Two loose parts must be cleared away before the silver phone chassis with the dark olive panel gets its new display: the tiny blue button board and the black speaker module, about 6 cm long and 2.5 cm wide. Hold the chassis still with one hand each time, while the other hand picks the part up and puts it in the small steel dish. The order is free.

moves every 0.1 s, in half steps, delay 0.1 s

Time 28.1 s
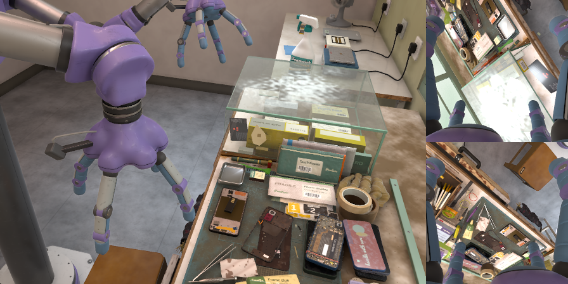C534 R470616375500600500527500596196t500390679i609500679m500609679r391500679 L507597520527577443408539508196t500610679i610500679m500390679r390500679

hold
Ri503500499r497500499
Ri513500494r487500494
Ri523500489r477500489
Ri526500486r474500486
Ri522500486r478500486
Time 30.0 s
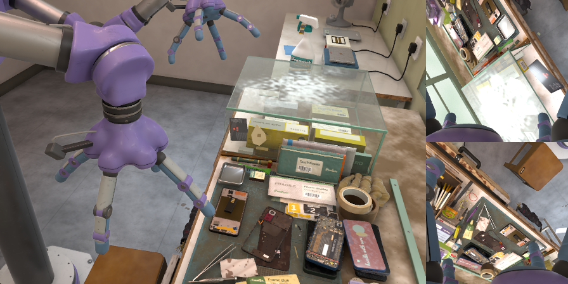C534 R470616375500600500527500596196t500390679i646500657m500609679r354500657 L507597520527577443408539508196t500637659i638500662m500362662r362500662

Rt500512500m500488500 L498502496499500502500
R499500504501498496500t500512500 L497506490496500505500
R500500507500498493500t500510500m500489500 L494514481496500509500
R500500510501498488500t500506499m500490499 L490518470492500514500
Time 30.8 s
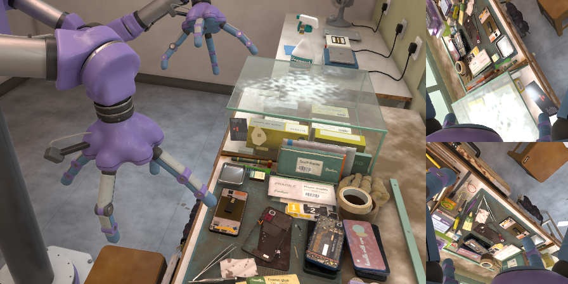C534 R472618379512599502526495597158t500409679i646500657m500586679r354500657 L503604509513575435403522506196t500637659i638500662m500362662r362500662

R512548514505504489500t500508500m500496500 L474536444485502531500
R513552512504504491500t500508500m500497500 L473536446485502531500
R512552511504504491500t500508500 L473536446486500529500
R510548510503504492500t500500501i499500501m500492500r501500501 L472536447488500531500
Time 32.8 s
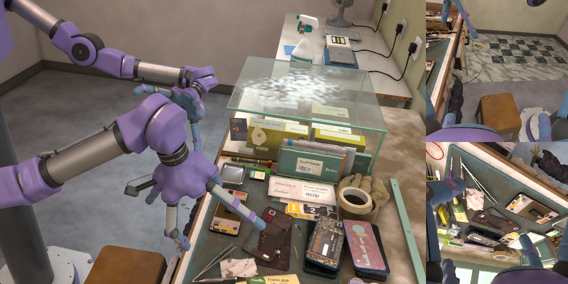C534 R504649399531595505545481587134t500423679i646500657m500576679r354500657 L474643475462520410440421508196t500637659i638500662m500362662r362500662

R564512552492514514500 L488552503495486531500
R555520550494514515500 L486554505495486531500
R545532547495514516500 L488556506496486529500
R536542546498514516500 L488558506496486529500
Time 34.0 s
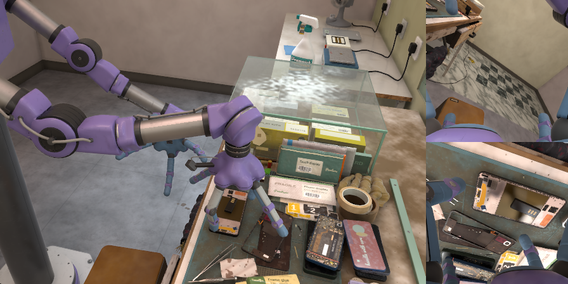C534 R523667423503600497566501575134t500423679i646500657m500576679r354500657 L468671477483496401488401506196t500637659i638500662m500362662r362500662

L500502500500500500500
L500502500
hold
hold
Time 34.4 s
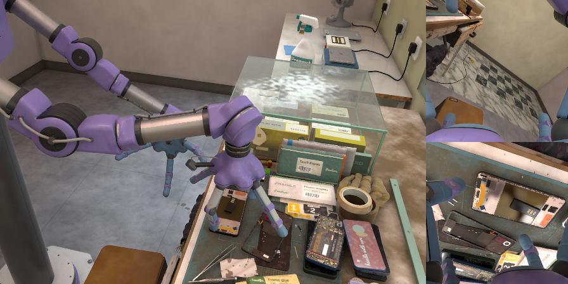C534 R523667423503600497567500574134t500423679i646500657m500576679r354500657 L468671477484496401489401506196t500637659i638500662m500362662r362500662

Rt500499500m500501500
R502502501500498500500
R503506502
R503510502500496500500
R503512502500496500500
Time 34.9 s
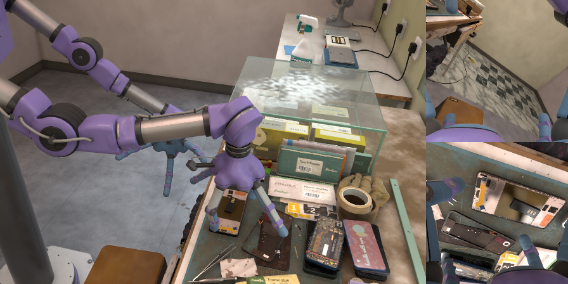C534 R524667423503600497566500575135t500423679i646500657m500577679r354500657 L468671477484496401489401506196t500637659i638500662m500362662r362500662

R504510501500496500500
R504510501500496500500
R502510501500496500500
R502510501
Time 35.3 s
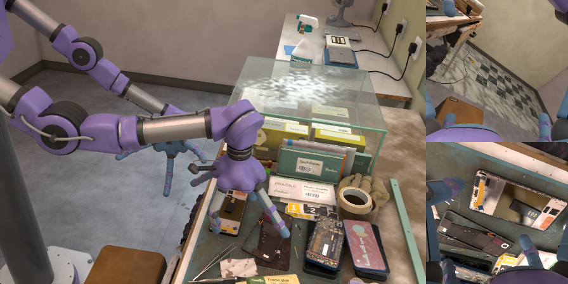C534 R525670424503600497564500577135t500423679i646500657m500577679r354500657 L468671477484496401489401506196t500637659i638500662m500362662r362500662

R502510501501498498500
R503510500
R501512498500498500500
R500512500
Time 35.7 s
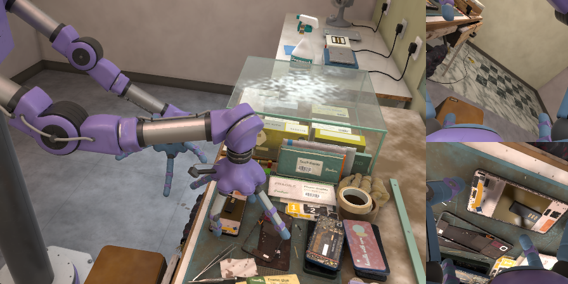C534 R525672424504600498563500578135t500423679i646500657m500577679r354500657 L468671477484496401489401506196t500637659i638500662m500362662r362500662

R499510502
R500510500
R500510500
R500510500
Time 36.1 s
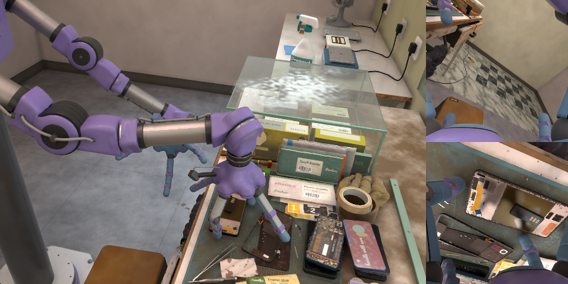C534 R525674424503600497562500578135t500423679i646500657m500577679r354500657 L468671477484496401489401506196t500637659i638500662m500362662r362500662

R500500500
Rm499502500
hold
Rm500501500
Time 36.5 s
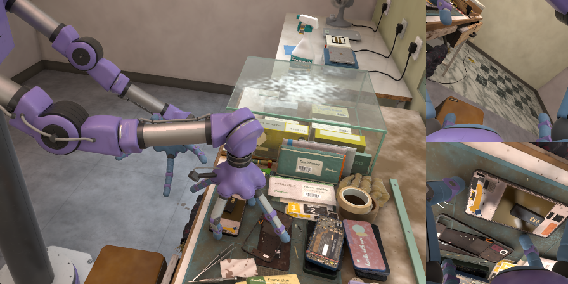C534 R525674424504600498562500578135t500422679i646500657m500577679r354500657 L468671477484496401489401506196t500637659i638500662m500362662r362500662

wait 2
Rm500501500
R499502502
R495504504
R495504511499498502500
R495504516499492502500
R498504523499486502500
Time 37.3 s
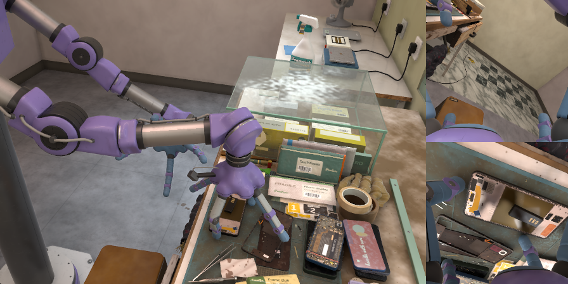C534 R524674425504600498562500579136t500422679i646500657m498577679r354500657 L468671477484496401489401506196t500637659i638500662m500362662r362500662

R497504525499486502500m503502501
R497504525499486502500m504502501
R497506525499484502500
R495506524499484502500m505503500
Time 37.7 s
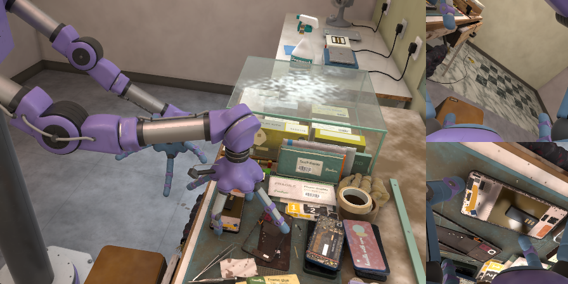C534 R524674429504600498555500584135t500422679i646500657m498577679r354500657 L468671477484496401489401506196t500637659i638500662m500362662r362500662

R495506524499486502500
R496506519499490502500t500501499
R497504510499494502500m505503500
hold
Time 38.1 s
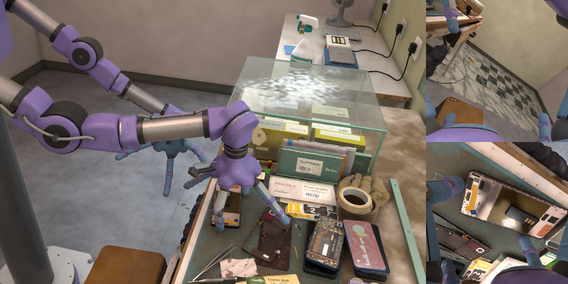C534 R524674433504600498547499588136t500422679i646500657m499577679r354500657 L468671477484496401489401506196t500637659i638500662m500362662r362500662

Rm504503500
Rt500502500
R499492502499496502500
R500474500499494502500t500502501
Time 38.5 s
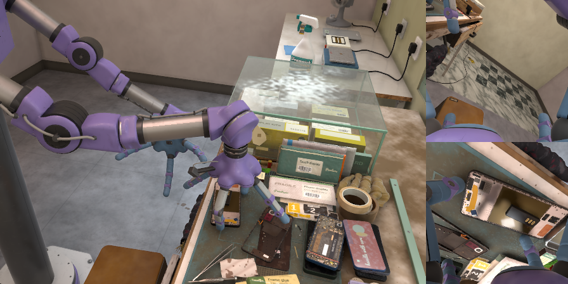C534 R524674433504600499546499589136t500422678i646500657m500578679r354500657 L468671477484496401489401506196t500637659i638500662m500362662r362500662

R502464501497486500500t500500501m500500501
R502470501499476502500t500502500m497499500
R499482504499470502500t500512500m497488500
R498492506500466500500m498489500
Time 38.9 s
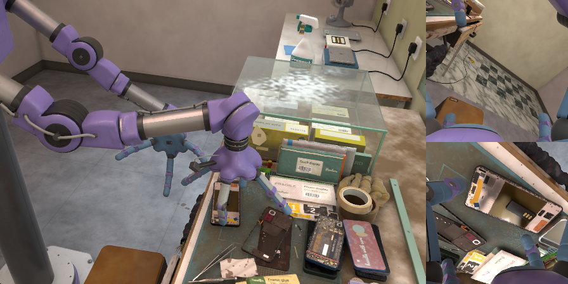C534 R524669434504600498537500593136t500424679i646500657m502579679r354500657 L468671477484496401489401506196t500637659i638500662m500362662r362500662

R496498509500464500500t500511500m499488500
R497498508499464502500t500512500m499488500
R498498506499464502500t500512500m500488500
R498498506500464500500t500512500m500488500
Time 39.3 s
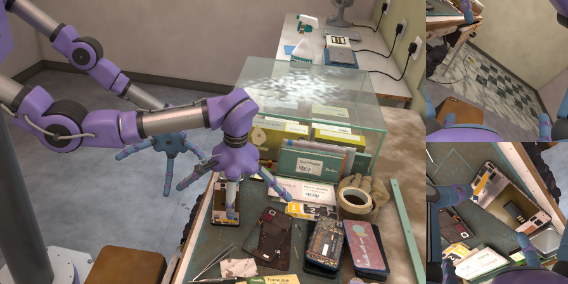C534 R523668435504600499511501599107t500439679i646500657m500566679r354500657 L468671477484496401489401506196t500637659i638500662m500362662r362500662

R497498508500464500500t500512498m500488500
R497500508500464500500t500512493m500487500
R497500508500464500500t500511490m500487495
R495500506499464502500t500511489m500487490
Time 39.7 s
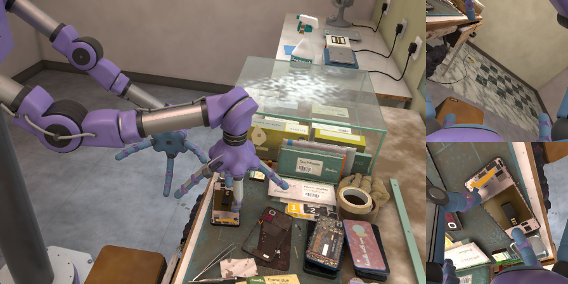C534 R523667437504600499487501599081t500453678i646500657m500553679r354500657 L468671477484496401489401506196t500637659i638500662m500362662r362500662

R497498508499464502500t500512490m500488486
R497498508500464500500t500510494m500489489
R497500508500464500500m500489493 L501500496502500501500
R497502508500464500500m500491497 L503500492503500502500
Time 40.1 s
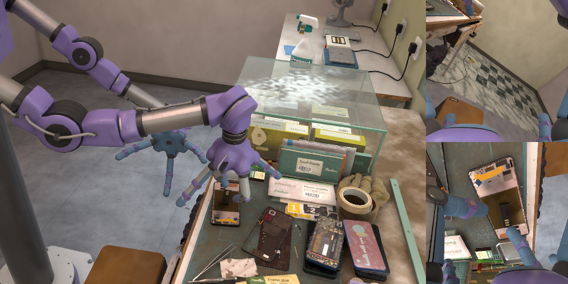C534 R522667438503600500458501591045t500470664i646500657m500534666r354500657 L468671477484496401489401506196t500637659i638500662m500362662r362500662

R497502508500464500500t500501500 L506498485506500502500
R497502508500466500500t500501500m500499499 L512498477509500504500
R497504508499466502500t500498499i498500502m500491495r502500502 L515498469512502507500
R497504508499464502500t500502500i499500500m500499500r501500500 L522496464517502507500
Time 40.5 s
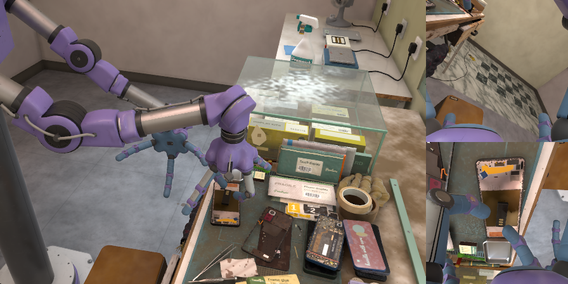C534 R521667440503600501435502576034t500472663i646500657m500526663r354500657 L469671474483500401491400501196t500637659i638500662m500362662r362500662

R497502508500464500500m500501501 L523496462520500507500
R497502508500464500500i501500499r499500499 L521498461521498505500
R497502508500464500500i503500497r497500497 L520498465519498504500
R497502508500464500500i503500497r497500497 L518498469516498505500
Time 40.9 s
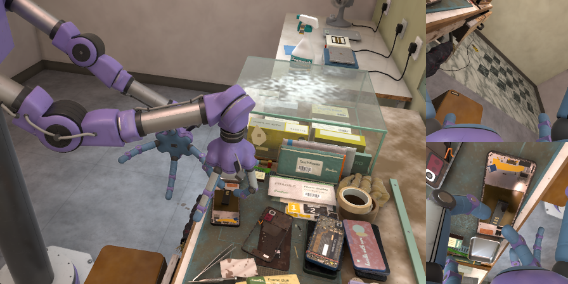C534 R521668441503600501419502559031t500474663i642500661m500525662r358500661 L473670467482510402496401490196t500637659i638500662m500362662r362500662

R496502505499466502500i505500496r495500496 L517498473513498502500
R498502506499468502500i503500497r497500497 L515500479512498501500
R498504506500472500500 L511502485510498500500
R498512503500478500500i504500496r496500496 L507508490509498501500
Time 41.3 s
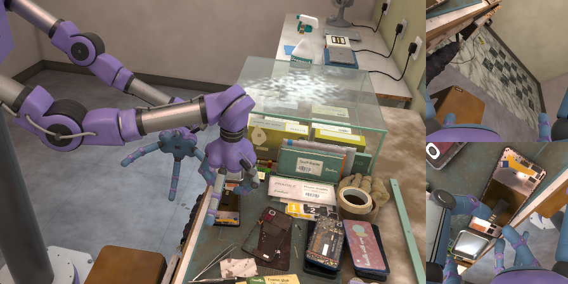C534 R520668443501600501405501533032t500474663i643500661m500526662r357500661 L477670461483522404499402478196t500637659i638500662m500362662r362500662

R499522502500482500500i503500497r497500497 L504510495508498503500
R500528503500486500500i503500497r497500497 L503510500506500502500
R499522502i503500497r497500497 L500510500506500502500
R500510500500498500500i503500497r497500497 L503508500
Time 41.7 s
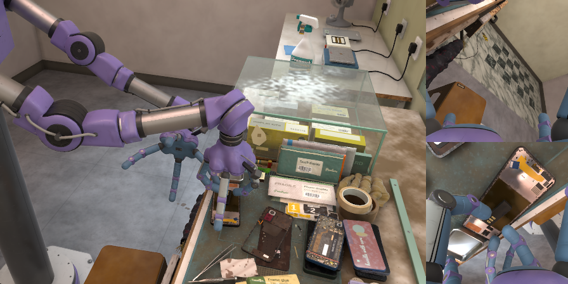C534 R520672444501600501402501519032t500474663i641500662m500526662r359500662 L477672459483527405501404473196t500637659i638500662m500362662r362500662

Ri503500497r497500497 L500508497504500501500
Ri506500494r494500494 L501506498504500501500
hold
L500504500
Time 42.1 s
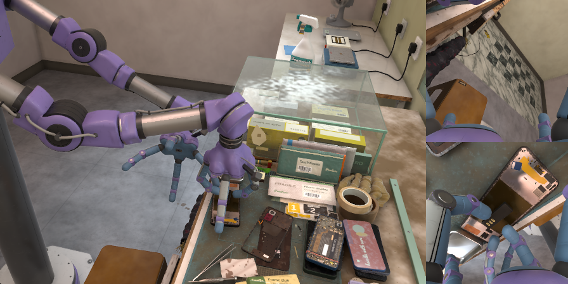C534 R520674444501600501402501518032t500474663i639500664m500526662r361500664 L478674459484530406501405470196t500637659i638500662m500362662r362500662

Li500499500
hold
hold
R500504500 Li500498499
R500510500
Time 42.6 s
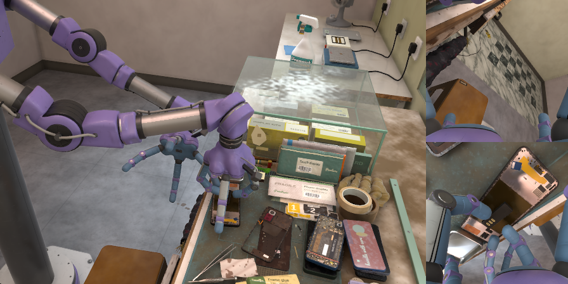C534 R520674444501600501402501518032t500474663i640500663m500526662r360500663 L478674459484530406501405469196t500637659i638501662m500362662r362500662

R500514500 Li501497499
R500516500 L497502500502500501500
R500512500
L497502500502500504500
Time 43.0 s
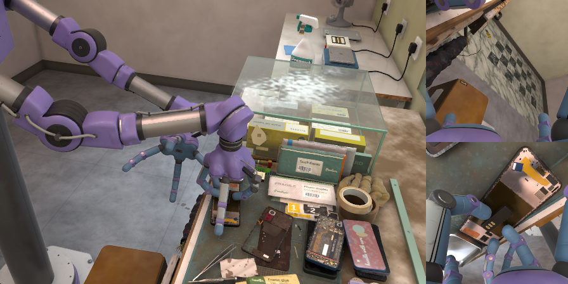C534 R520676444501600501402501518032t500474663i640500663m500526662r360500663 L478674459484530406501405469196t500637659i637501662m500362662r362500662

hold
L497500500500500503500i502496499
Rt500501500m500499501
Rt500511500m500489501
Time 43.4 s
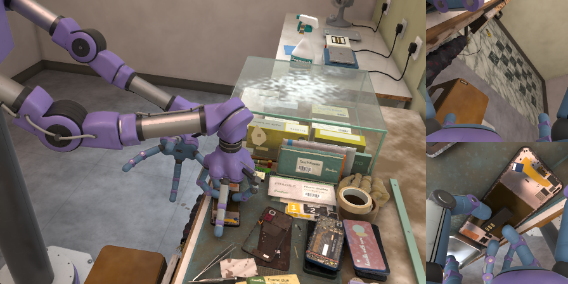C534 R520677444501600501402501518032t500474663i640500663m500526662r360500663 L478675459484531406501405469196t500637659i638501662m500362662r362500662

Rt500504500m500497500r494500495 Li501496499
Rt500503498i504500497m500496497r496500497
Rt500504499i506500495m500494499r495500495
Rt500503499i504500496m500496499r498500498
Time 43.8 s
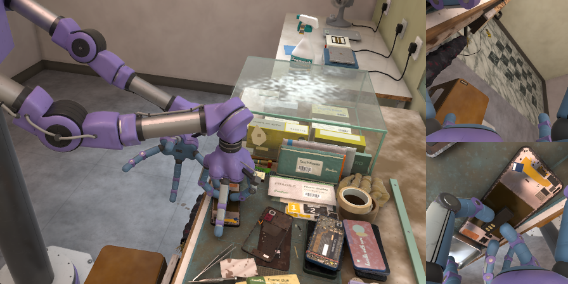C534 R520677444501600501402501518021t500480663i641500662m500521662r357500660 L478675459484531406500405469196t500637659i638501662m500362662r362500662

Ri499500500m500497499r502500502
Rt500501499i496500503m500498498r508500506 Li501496499
Rt500502499i492500506m500497498r508500506 L499502502
hold
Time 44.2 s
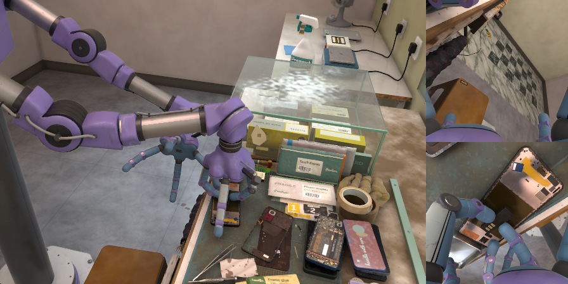C534 R520677444501600501402501518017t500482662i642500661m500518662r358500661 L478675459484531406500405469196t500637659i638500662m500362662r362500662

Ri493500505r505500504 Li502496498
Ri495500504r505500503
hold
hold
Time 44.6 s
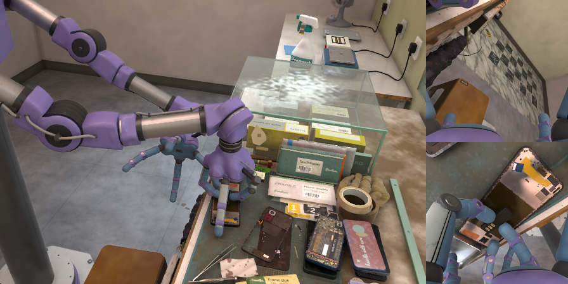C534 R520677444501600501402501518016t500483662i634500667m500518662r366500667 L478675459484531406500405469196t500637659i637500662m500362662r362500662

hold
hold
R500496500 Li503495498
R500488500
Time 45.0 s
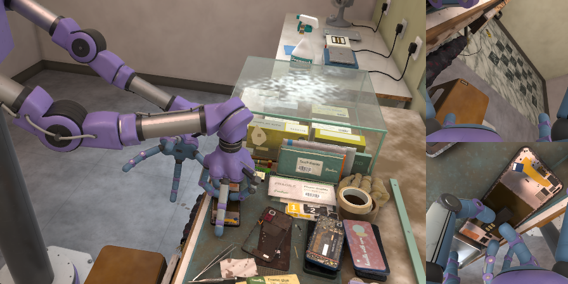C534 R520677444501600501402501518016t500483662i632500668m500518662r368500668 L478675459484531406500405469196t500637659i637500662m500362662r362500662

R500474503500502500500
R501464506500506500500 Li503496498
R506468519503516500500
R506482532506528499500
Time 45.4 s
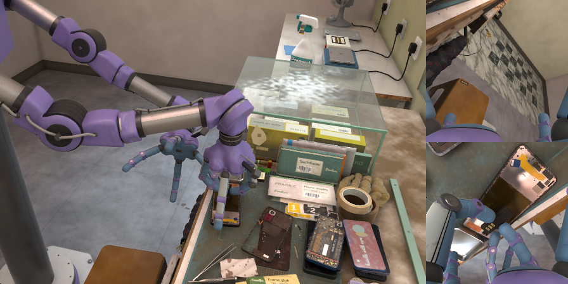C534 R520671445502600502402501521016t500482663i632500668m500518662r368500668 L478675459484531406500405469196t500637659i639500661m500362662r362500662

R508492540507534498500 Li502496498
R507496542507534498500
R507496542507534498500
R507496542507534498500
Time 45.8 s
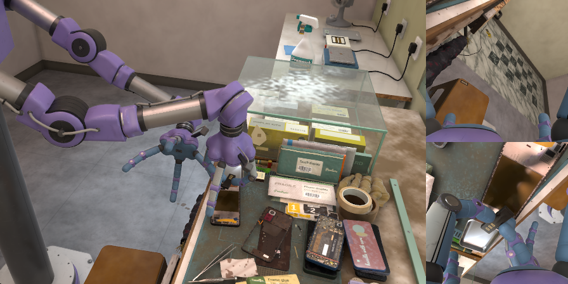C534 R521669453504600506410501544016t500482663i632500668m500518662r368500668 L478675459484531406500405469196t500637659i638500662m500362662r362500662

R507496542505534496500
R508498540505536496500
R507500542506536495500
R505502541506534495500
